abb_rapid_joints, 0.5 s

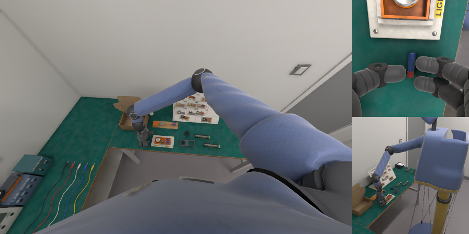R joints 72 -1 -114 91 -66 -18 13, 545 203 22, 0 0 -100, -98 19 0, 12, tips 0 -18 158, 15 16 160, -15 16 160. Torso joints 889. Base. Head -5 55. Camera 129 -8 934, 57 -5 -82, -9 -100 0
MoveAbsJ [72.5,-1.5,-114.2,90.7,-66.2,-18.0,13.3], vmax, fine, tool0;
g_MoveTo 11.6;
Set_thumb [0.0,-17.7,158.2];
Set_index [15.2,16.3,160.1];
Set_middle [-15.2,16.4,159.6];
Set_torso [889.4];
Set_base [0.0,0.0,0.0];
Set_head [-5.0,55.0];

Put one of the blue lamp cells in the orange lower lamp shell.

MoveAbsJ [71.4,-1.7,-114.9,89.5,-65.3,-18.7,12.5], vmax, fine, tool0;
g_MoveTo 11.8;
Set_thumb [0.0,-17.3,158.5];
Set_index [15.2,15.5,160.0];
Set_middle [-15.2,16.6,159.5];
